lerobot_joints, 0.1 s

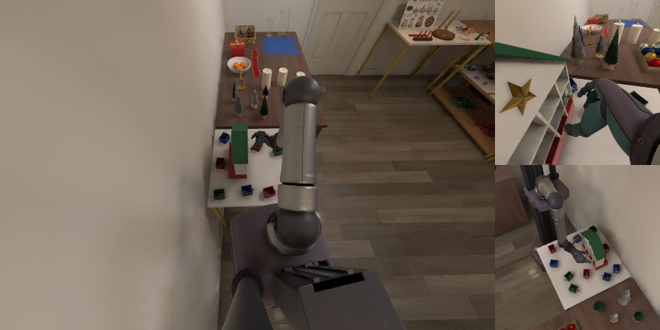R joints 14 64 -3 100 -54 -44 71, 596 -1 144, 14 62 -77, 98 -22 0, 44, tips 15 6 124, 15 87 126, 6 44 74, -10 40 66, -22 39 59. Torso joints 806. Base. Camera 9 141 934, 49 -9 -87, -19 -98 0
{"j1.pos": 14.3, "j2.pos": 64.5, "j3.pos": -2.6, "j4.pos": 100.2, "j5.pos": -54.5, "j6.pos": -43.8, "j7.pos": 71.4, "grip.pos": 46, "thumb_x.pos": 15.3, "thumb_y.pos": 6.2, "thumb_z.pos": 124.3, "index_x.pos": 14.6, "index_y.pos": 87.0, "index_z.pos": 125.5, "middle_x.pos": 6.4, "middle_y.pos": 43.8, "middle_z.pos": 73.9, "ring_x.pos": -9.7, "ring_y.pos": 40.4, "ring_z.pos": 65.6, "little_x.pos": -21.5, "little_y.pos": 38.8, "little_z.pos": 59.5, "t1.pos": 805.7, "forward.pos": 0.0, "left.pos": 0.0, "turn_left.pos": 0.0}

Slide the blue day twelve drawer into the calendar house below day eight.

{"j1.pos": 18.5, "j2.pos": 65.1, "j3.pos": -5.1, "j4.pos": 105.2, "j5.pos": -49.6, "j6.pos": -48.4, "j7.pos": 66.6, "grip.pos": 46, "thumb_x.pos": 15.3, "thumb_y.pos": 6.3, "thumb_z.pos": 124.3, "index_x.pos": 15.4, "index_y.pos": 87.0, "index_z.pos": 125.6, "middle_x.pos": 6.4, "middle_y.pos": 43.6, "middle_z.pos": 73.1, "ring_x.pos": -9.8, "ring_y.pos": 40.6, "ring_z.pos": 65.7, "little_x.pos": -21.3, "little_y.pos": 38.8, "little_z.pos": 59.5, "t1.pos": 805.7, "forward.pos": -0.1, "left.pos": 0.0, "turn_left.pos": 0.0}
